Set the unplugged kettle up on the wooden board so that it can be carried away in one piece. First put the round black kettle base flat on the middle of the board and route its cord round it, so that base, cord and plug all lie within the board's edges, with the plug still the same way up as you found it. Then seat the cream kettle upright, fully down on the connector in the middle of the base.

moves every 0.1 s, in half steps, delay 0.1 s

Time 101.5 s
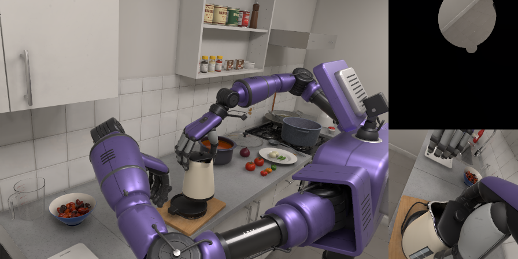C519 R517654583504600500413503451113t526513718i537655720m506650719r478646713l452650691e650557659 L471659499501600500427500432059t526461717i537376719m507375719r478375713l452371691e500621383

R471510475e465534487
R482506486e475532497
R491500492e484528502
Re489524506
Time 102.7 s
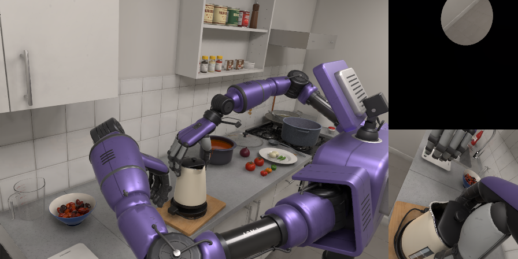C519 R510659578500600500412500452113t525513718i537655720m507650720r478646713l452650691e643560653 L471659500501600500427501432059t526461717i537376719m507375719r478375713l452371691e500621383

R500506497
R502508496e482532503
R505506494t503540496i498475499e481530502
R507504492e485528504
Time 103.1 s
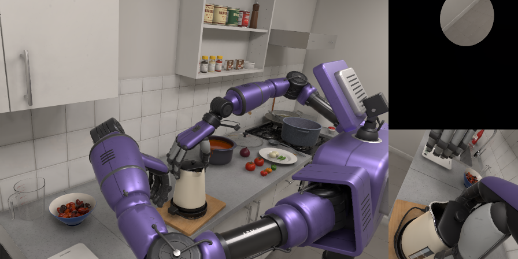C519 R509663578501600500412500452113t525513718i537655720m507650720r478646713l452650691e642561653 L471659500501600500427501432059t526461717i537376719m507375719r478375713l452371691e500621383

R507500492e487526503
R507498492e487526503
R505498494e485530504
R504508495t502531498i498481500m501490499e484532505
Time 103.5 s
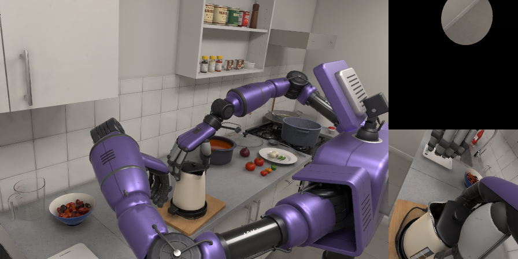C519 R510664577500600500412500452113t526513718i537655720m507650719r478646713l452650691e642561653 L471659500501600500427501432059t526461717i537376719m507375719r478375713l452371691e500621383

Rt501510500i499494500m500497500
Rt500499500i500501500m500501500r500501500l500501500
Rt500498500i500502500m500502500r500503500l500503500
Rt500498500i500504500m500504500r500504500l500504500
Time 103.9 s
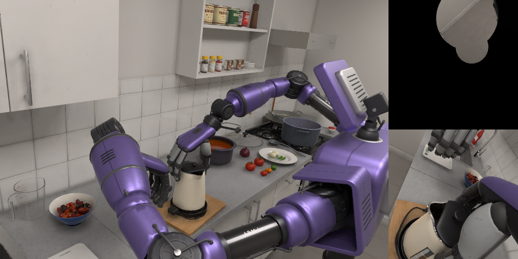C519 R510664577500600500412500452117t525510718i537656719m507651719r478647713l452650691e641560652 L471659500501600500427500432059t526461717i537376719m507375719r478375713l452371691e500621383

Rt501497500i500504500m500504500r500505500l501501501
Rt501488500i500512500m500515500r500517500l501511497
Rt501485500i500511500m500515500r500519500l500513496
Rt500490500i500506500l499513496
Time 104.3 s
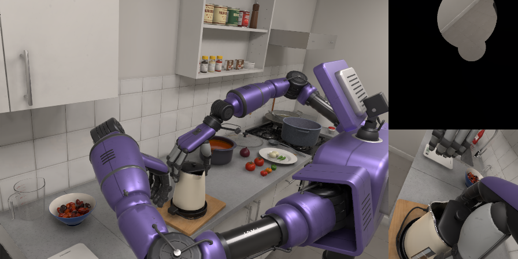C519 R510665577500600500412500452136t526501718i537666720m507662719r478660713l453659690e641561653 L471659500501600500427501432059t526461717i537376719m507375719r478375713l452371691e500621383

Ri500499500l499507497
Rt500501500
Ri500499500
hold
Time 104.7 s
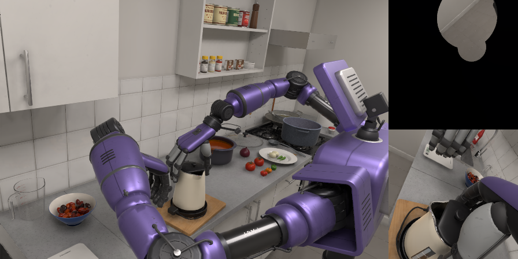C519 R510665577500600500412500452146t526495718i537668720m507668719r478669713l452666687e641561653 L471659500501600500427500432059t526461717i537376719m507375719r478375713l452371691e500621383

hold
R503488498t500499500i500501500r500501500l499505498
R503476498t500497500i500503500m500503500r500503500l499507497
R503456498i500503500
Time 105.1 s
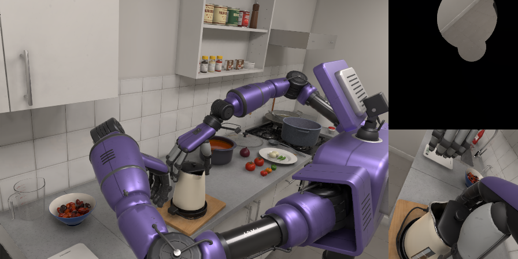C519 R510663577500600500412500452148t526494718i537669720m507669719r478670713l452670686e642560653 L471659500501600500427501432059t526461717i537376719m507375719r478375713l452371691e500621383

R503442498t500496500i500504500m500504500r500504500l500504498e497510502
R502426499t500496500i500504500m500504500r500504500l500503499e499502498
R503416500t500496500i500504500m500504500r500505500l500503498e499502498
R507418510t500497500i500503500m500504500r500504500l500503498e502504506
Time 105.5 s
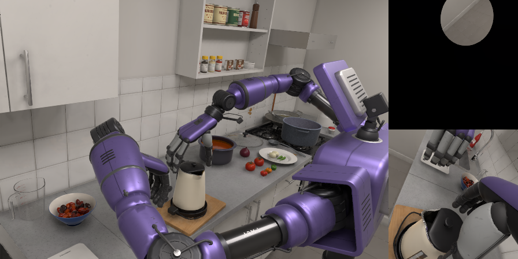C519 R510651577500600500412500452158t526490718i537674720m507674719r478675713l451674684e644557652 L471659499501600500427501432059t526461717i537376719m507375719r478375713l452371691e500621383

R514426522t500497500i500503500m500503500r500503500l500503499e508506514
R526438541e516514528
R535450559e526520541
R541460574e535524549
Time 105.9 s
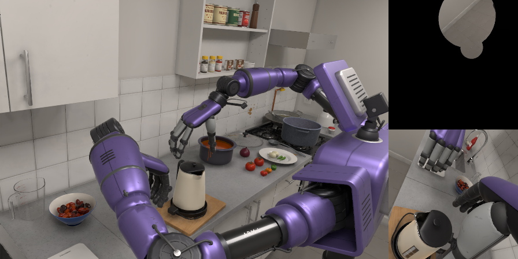C519 R515634585499600501412499452165t526486718i537678719m506677719r478678713l451677682e653551657 L471659499501600500427501432059t526461717i537376719m507375719r478375713l452371691e500621383

R546464580e537528552
R544472574e530532545
R537476562e520530535
R527486542e503528520
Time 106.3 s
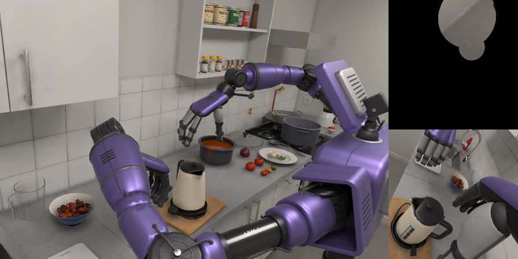C519 R523628600498600500412498452165t526486717i537678720m506677719r478678713l451677682e663552665 L471659500501600500427501432059t526461717i537376719m507375719r478375713l452371691e500621383

R515490526e490524510
R509496511
hold
hold
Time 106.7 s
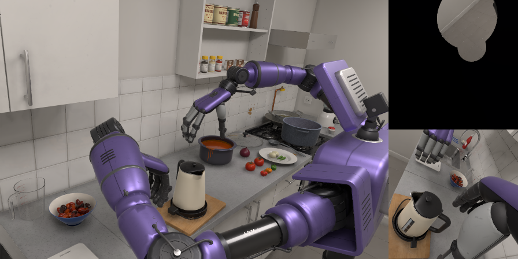C519 R526626605499600499412499452165t526486717i537678720m506677719r478678713l451677682e667553669 L471659500501600500427501432059t526461717i537376719m507375719r478375713l452371691e500621383

hold
hold
hold
hold
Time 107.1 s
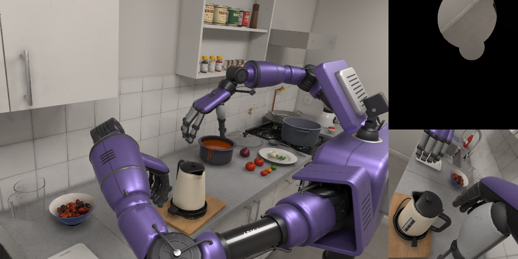C519 R525627605500600500412500452165t526486717i537678720m506677719r478678713l451677682e667552669 L471659500501600500427501432059t526461717i537376719m507375719r478375713l452371691e500621383

hold
hold
hold
hold
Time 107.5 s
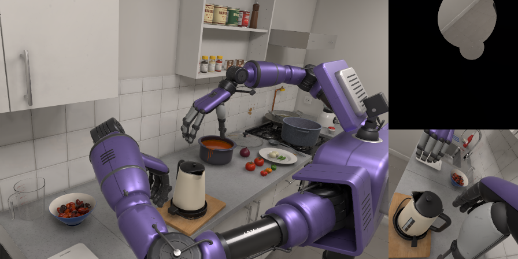C519 R525627605500600500412500452165t526486717i537678720m506677719r478678713l451677682e667552669 L471659500501600500427500432059t526461717i537376719m507375719r478375713l452371691e500621383

hold
hold
hold
hold
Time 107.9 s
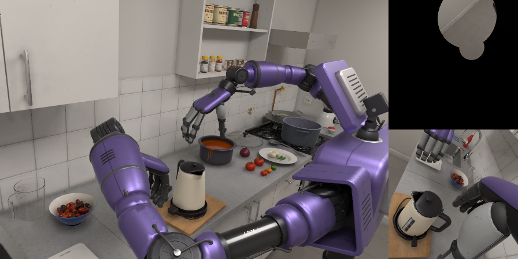C519 R526627605500600500412500452165t526486717i537678720m506677719r478678713l451677682e667552669 L471659500501600500427500432059t526461717i537376719m507375719r478375713l452371691e500621383

done
